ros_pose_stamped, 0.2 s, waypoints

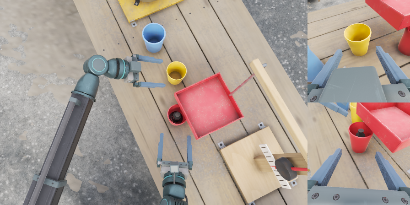R 748 -110 71, 84 22 -50, 26 -97 0, 80. L 950 15 70, 37 -78 -50, -90 -43 -1, 80. Camera 654 -69 939, 21 8 -97, 34 -94 0
right_pose: {position: {x: 0.7478, y: -0.1105, z: 0.0714}, orientation: {x: -0.859, y: -0.112, z: -0.496, w: 0.065}}
right_gripper: {position: 0.0800}
left_pose: {position: {x: 0.9502, y: 0.0154, z: 0.0702}, orientation: {x: 0.732, y: -0.465, z: 0.423, w: 0.264}}
left_gripper: {position: 0.0800}

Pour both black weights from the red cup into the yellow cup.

right_pose: {position: {x: 0.7474, y: -0.1109, z: 0.0481}, orientation: {x: -0.855, y: -0.112, z: -0.503, w: 0.066}}
left_pose: {position: {x: 0.9507, y: 0.0160, z: 0.0465}, orientation: {x: 0.728, y: -0.463, z: 0.428, w: 0.268}}
